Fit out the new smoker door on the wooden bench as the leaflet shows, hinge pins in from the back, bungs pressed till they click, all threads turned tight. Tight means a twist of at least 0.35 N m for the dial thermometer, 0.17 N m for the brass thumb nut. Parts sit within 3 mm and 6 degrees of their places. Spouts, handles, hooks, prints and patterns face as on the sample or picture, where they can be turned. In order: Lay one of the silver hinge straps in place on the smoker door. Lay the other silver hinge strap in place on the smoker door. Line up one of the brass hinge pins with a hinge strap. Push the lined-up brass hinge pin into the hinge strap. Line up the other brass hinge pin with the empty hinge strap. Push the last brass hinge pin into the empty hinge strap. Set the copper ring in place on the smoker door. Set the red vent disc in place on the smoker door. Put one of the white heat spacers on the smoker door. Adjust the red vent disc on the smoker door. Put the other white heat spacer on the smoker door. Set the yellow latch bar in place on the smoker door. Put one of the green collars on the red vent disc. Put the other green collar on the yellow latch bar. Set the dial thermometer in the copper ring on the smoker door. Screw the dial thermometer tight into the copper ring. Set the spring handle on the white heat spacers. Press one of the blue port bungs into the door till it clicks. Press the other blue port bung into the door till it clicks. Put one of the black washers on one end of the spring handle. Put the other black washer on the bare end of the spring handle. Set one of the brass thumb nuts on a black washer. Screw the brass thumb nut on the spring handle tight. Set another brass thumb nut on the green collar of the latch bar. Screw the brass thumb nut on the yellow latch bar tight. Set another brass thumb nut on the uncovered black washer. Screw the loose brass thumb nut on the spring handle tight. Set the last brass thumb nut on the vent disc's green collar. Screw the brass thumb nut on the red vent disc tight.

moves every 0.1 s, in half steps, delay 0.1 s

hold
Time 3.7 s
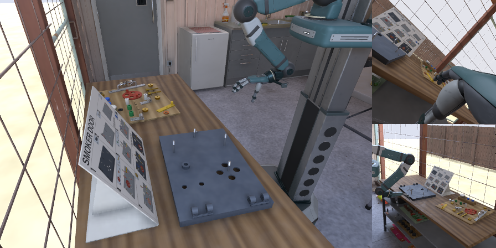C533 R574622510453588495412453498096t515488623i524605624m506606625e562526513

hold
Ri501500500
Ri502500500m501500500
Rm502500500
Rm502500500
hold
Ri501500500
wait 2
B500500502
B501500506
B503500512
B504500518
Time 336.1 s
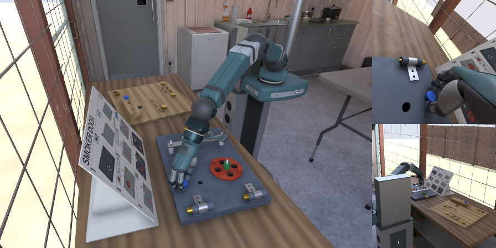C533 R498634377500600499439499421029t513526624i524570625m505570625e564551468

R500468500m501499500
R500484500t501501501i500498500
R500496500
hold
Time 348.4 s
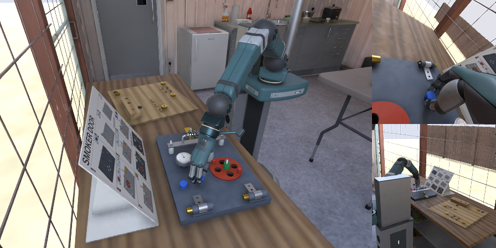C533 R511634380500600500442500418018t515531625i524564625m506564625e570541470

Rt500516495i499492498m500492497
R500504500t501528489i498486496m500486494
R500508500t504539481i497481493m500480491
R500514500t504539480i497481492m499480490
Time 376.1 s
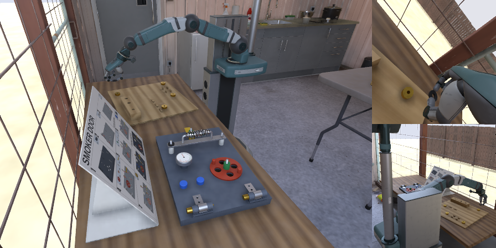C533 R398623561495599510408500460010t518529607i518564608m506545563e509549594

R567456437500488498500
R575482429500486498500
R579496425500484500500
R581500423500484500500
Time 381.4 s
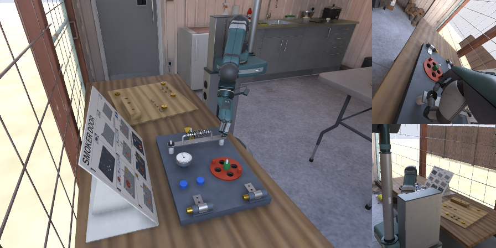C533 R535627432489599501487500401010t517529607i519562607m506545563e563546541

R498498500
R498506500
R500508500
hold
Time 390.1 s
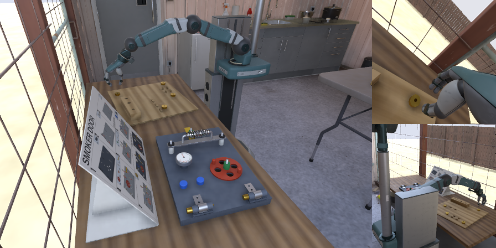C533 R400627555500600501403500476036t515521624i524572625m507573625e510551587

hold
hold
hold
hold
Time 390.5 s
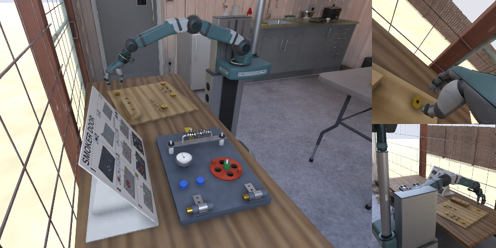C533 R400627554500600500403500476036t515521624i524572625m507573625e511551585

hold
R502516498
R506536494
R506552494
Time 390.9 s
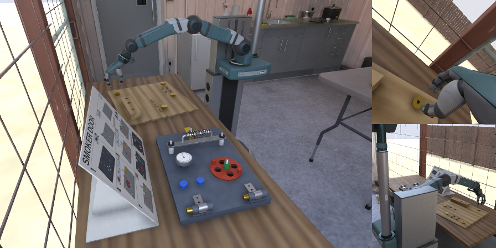C533 R401629554500600500403500476036t515521624i524572625m507573625e510552585

R506558496
R504544496500500500500
R502526498
R502512500
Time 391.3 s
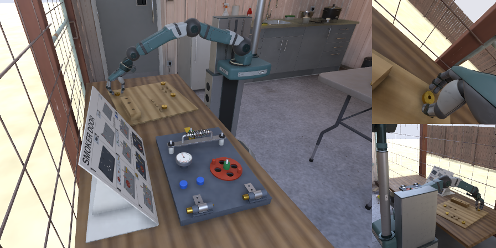C533 R402640553500600500403500475036t515521624i524572625m507573625e509556584

hold
hold
Rt500505500i500495500m500495500
hold
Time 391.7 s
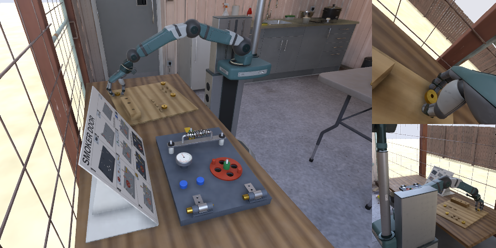C533 R402640553500600500403500475036t515521624i524572625m507573625e509556584

Rt500505500i500495500m500495500
Rt500505500i500494500m500495500
Ri500494500m500494500
Rt500502499i500499499m500499499
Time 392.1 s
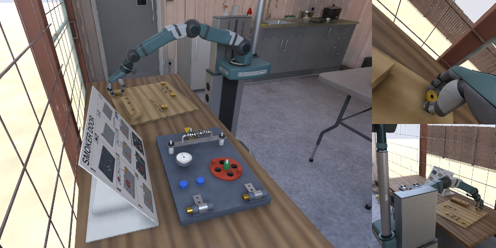C533 R402640553500600500403500475025t515526625i524566626m507567626e509556584

Rt500507498i499498499m500498499
Rt501512497i499497499m500497498
Rt501513497i499495499m499495498
Ri499493498m499494498
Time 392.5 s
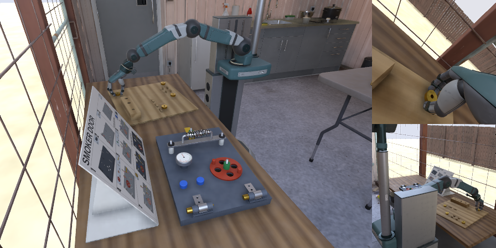C533 R402640553500600500403500475024t515528624i524566626m506566625e509556584

hold
hold
R500488500
R500476498
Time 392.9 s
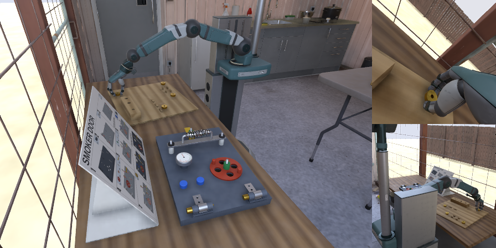C533 R402640553500600500403500475023t515528624i524565625m506566625e509556584

R502452496
R508428494500498500500
R514410488
R522404480500496500500
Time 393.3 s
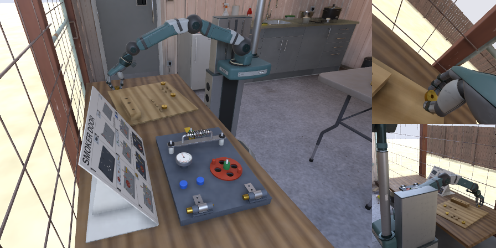C533 R403628552500600500403500475023t515528624i524565625m506566625e511551585

R541418463500492500500
R559440447500490498500
R571468435500488498500
R577490429500486500500
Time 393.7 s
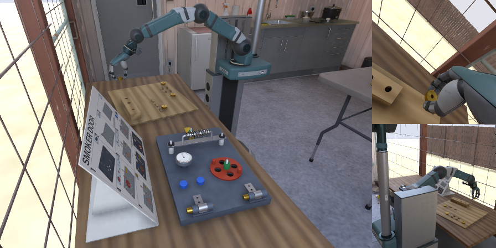C533 R415612541500600500405500468023t515528624i524565625m506566625e521534582

R581498427500484500500
R581498425500484498500
R581500425500484498500
R579500425500484500500
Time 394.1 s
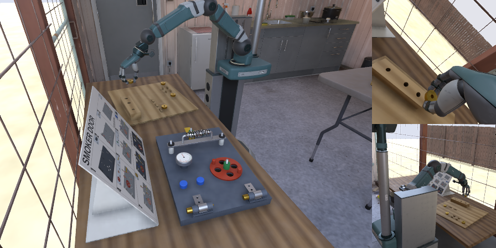C533 R431612527500600500409500458023t515528624i524565625m506566625e529528578

R579500425500484500500
R581500425500482498500
R581500425500482498500
R581498425500482500500
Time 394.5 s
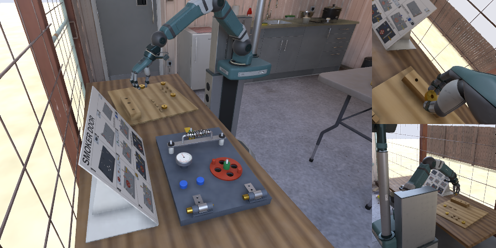C533 R450612509500600500417500445023t515528624i524565625m506566625e539521572

R583500425500482500500
R583498425500482500500
R581498425500482498500t500512497
R581500425500482498500
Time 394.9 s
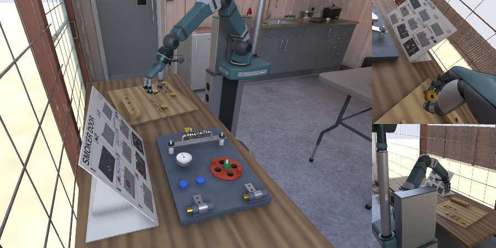C533 R466612496500600500424500435023t515528624i524565625m506566625e544519569

R581500425500482500500
R583500425500482500500
R583498425500482500500
R581498425500482500500
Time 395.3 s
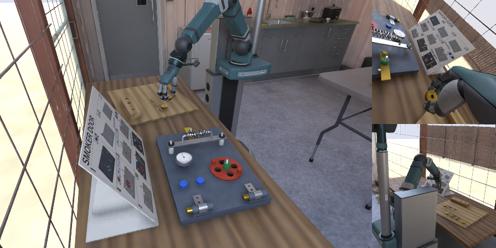C533 R485612478500600500436500424023t515528624i524565625m506566625e551519562

R581500425500482500500
R583500425500482500500
R583500427500482500500
R583500427500482500500
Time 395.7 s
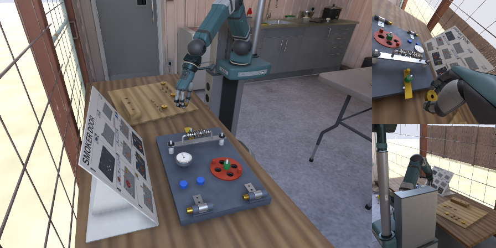C533 R500612464500600501446501416023t515528624i524565625m506566625e555520557

R583502427498482500500
R583506427498482500500
R581512427500484500500
R579518429500484500500
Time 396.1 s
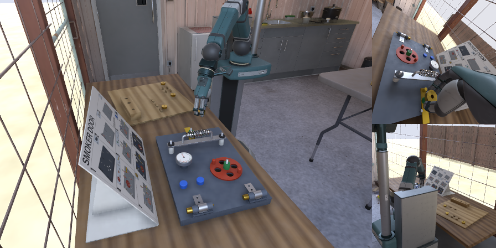C533 R520613446500600501459501409023t515528624i524565625m506566625e562526547

R575522433500486500500
R567522443498488500500
R549518459498492500500
R528512476500494500500
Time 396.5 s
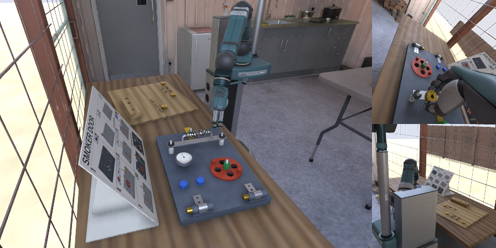C533 R533618434500600500467500405023t515528624i524565625m506566625e565531541

R514506490
R504502496498500500500
R502500500
hold
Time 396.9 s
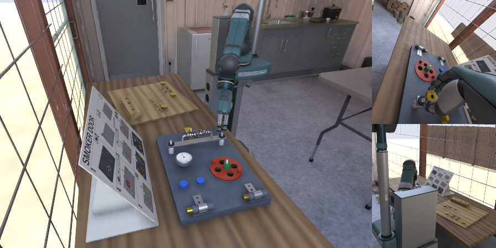C533 R535619432500600500469500405023t515528624i524565625m506566625e566533539

R500500500
R502510498
R504518498
R504520498
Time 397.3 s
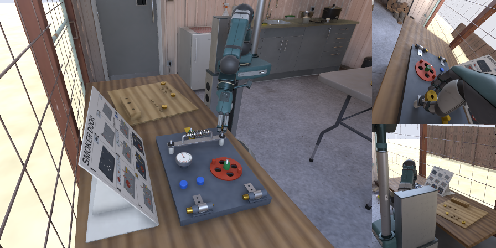C533 R536621432500600500469500405023t515528624i524565625m506566625e566534538

R502514498
R500508500
hold
hold
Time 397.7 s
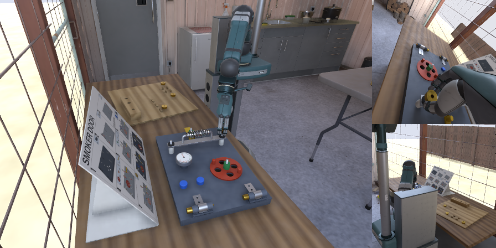C533 R536623432500600499469500405023t515528624i524565625m506566625e566535538

R500500502
R500498504
R500498504
hold
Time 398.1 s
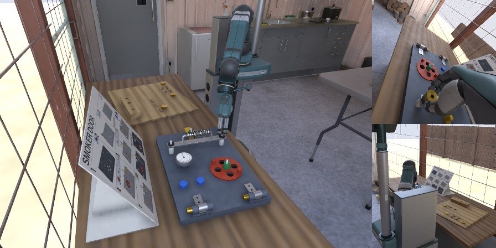C533 R536623432500600500469500405023t515528624i524565625m506566625e566535538

R502504502
R500508500
hold
hold
R500502500
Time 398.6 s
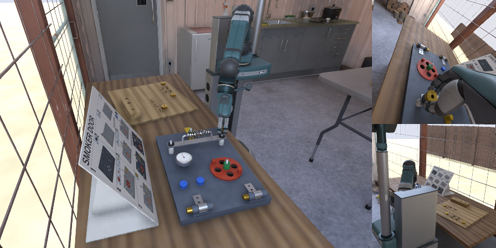C533 R536623432500600499469500405023t515528624i524565625m506566625e566534538

R498498498
hold
hold
R498504500
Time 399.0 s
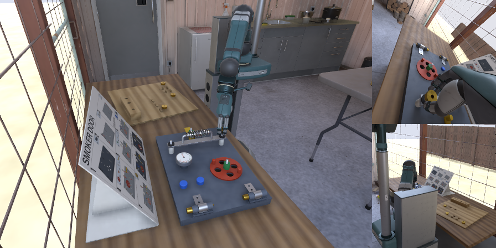C533 R536623432500600500469500405023t515528624i524565625m506566625e566535538

R498508500
hold
hold
hold
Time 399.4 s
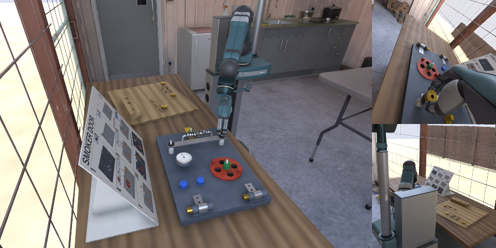C533 R536624432500600500469500405023t515528624i524565625m506566625e566535538

R502506500
R502512500
hold
R502502502
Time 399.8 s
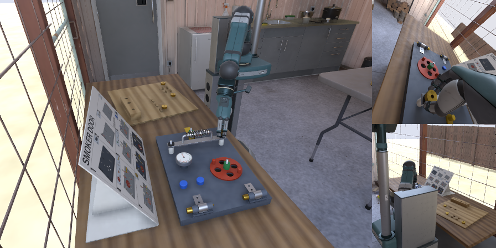C533 R536625432500600500469500405023t514528624i524565625m506566625e566536537

hold
hold
Rt500505499i499497499m501496499
Rt501500500i500499500m500499500
Rt500498500i500502500m500502500
Rt500496500i500504500m499504500
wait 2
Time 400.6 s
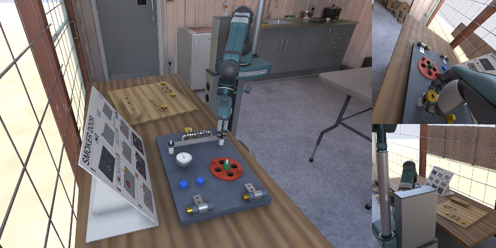C533 R536625432500600500469500405029t514525624i524569625m505570626e566536537

Rt500498500m500501500
Rm501500500
Rt501499500
hold
R500498500502496502500
R500494498502492504500
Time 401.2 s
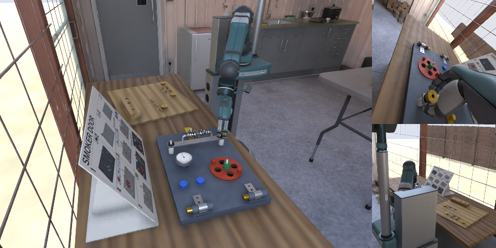C533 R536625432500600500470500405033t515523624i524570625m506571626e566536537

R500488496502488508500
R500484496502484512500
R500484498502484512500
R500490498502488508500
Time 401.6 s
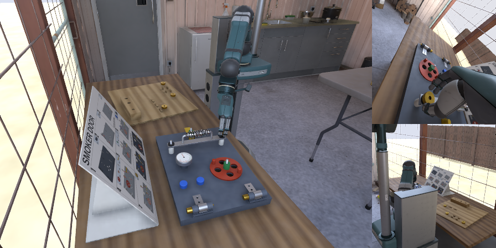C533 R536622432492600501481500402033t515523624i524570625m506571626e566535538

R500494498502494504500
hold
hold
hold
R500512502
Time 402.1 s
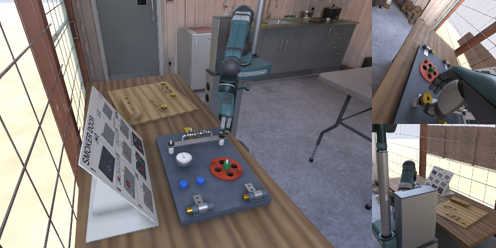C533 R536622431490599502483500401033t515523624i524570625m506571626e566535537

R504522500500498500500
R518516484500496500500
R531506469500494500500
R521500456
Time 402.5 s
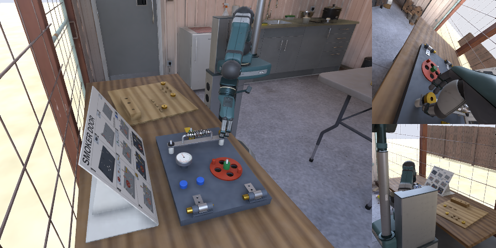C533 R537625430490599502485500401034t515522624i524570625m506571626e567537536

R499500452500498500500
R475500462500502500500t499503500
R456500479498504500500
R452500503498506500500
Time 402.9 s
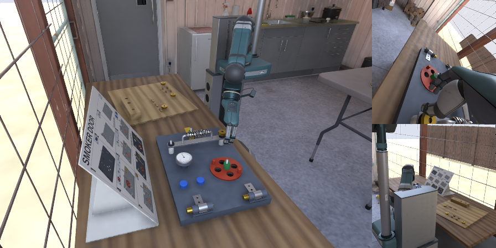C533 R538625421490599502486501401033t518522624i524570625m506571626e566546531

R456500525500508500500t497500500
R477500542t497498500
R501500548t498497500
R525498538500498500500t499497500
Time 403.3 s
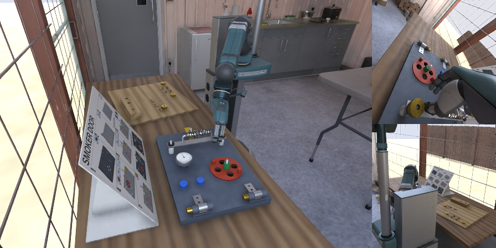C533 R529625425490599502481500402030t514526624i524570625m506571626e563544533

R544500523500494500500t501496500
R550502497500492500500
R544500475500492500500t504499500
R523500458t504501500
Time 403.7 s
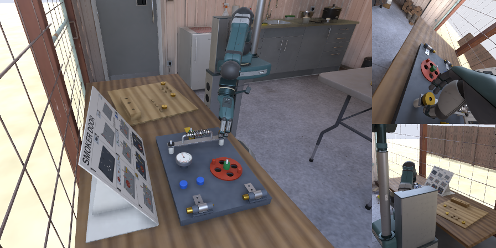C533 R537625430489599502485500401036t512520624i524570625m506571626e567537536

R499500452t503503500
R475502462500502500500t501504500
R458502477500506500500t499504500
R452500503500508500500t497503500
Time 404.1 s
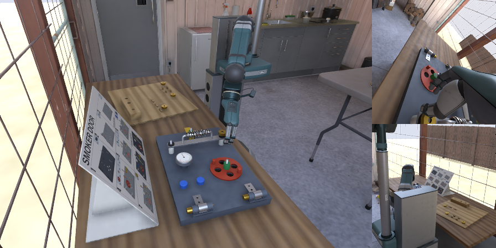C533 R536625421490599502486500401034t519522624i524570625m506571626e565548530

R456500525500506500500t496501500
R477500542500504500500
R501500550t497497500
R525500540500498500500t499495501
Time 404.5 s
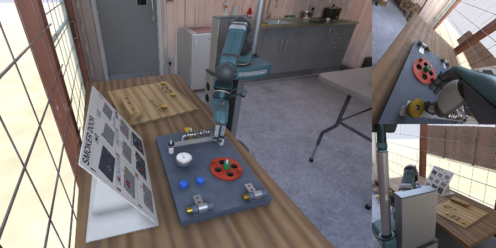C533 R529625425490599502481501402028t515527624i524570625m506571626e563545532

R544500525500494500500t500495501
R550500497500492500500t502496501
R544500473500492500500t504499500
R523502458
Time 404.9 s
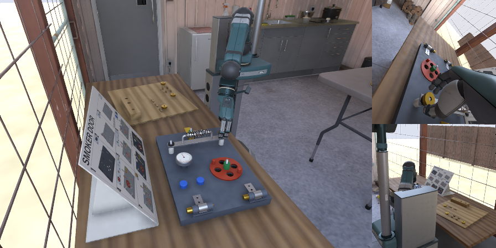C533 R537625430489599502485500401036t511520625i524570625m506571626e566537536

R499502452t503503499
R475500462500502500500t501504499
R458500479500506500500t500504500
R452500505498508500500t497503500
